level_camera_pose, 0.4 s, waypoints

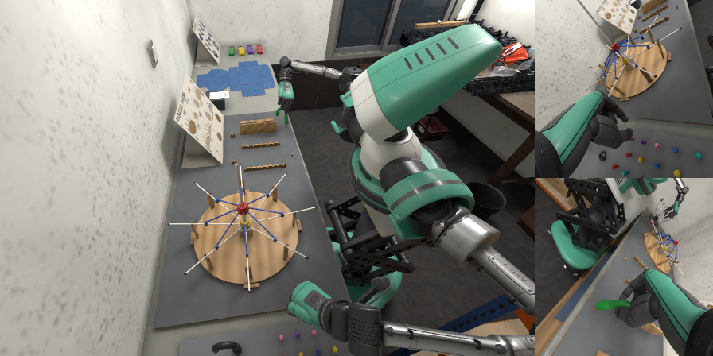R 81 704 1145, -15 99 -2, 13 0 -99, 4, tips 15 32 124, 16 58 125, 7 44 68, -10 40 60, -21 40 54. L 85 653 185, 0 100 0, 67 0 -74, 4, tips 15 -33 125, 15 -61 126, 7 -44 74, -10 -40 66, -21 -39 60. Base. Camera 826, -1 73 69, 100 2 0
R520676536485599498513500401004t500500500i500500500m500500500r500500500l500500500 L521663296500600500567500426004t500500500i500500500m500500500r500500500l500500500 B500500500

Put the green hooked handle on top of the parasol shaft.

R516658520485599498513500401000t502513496i502488496m500500496r500501498l500501497 Lm500500499
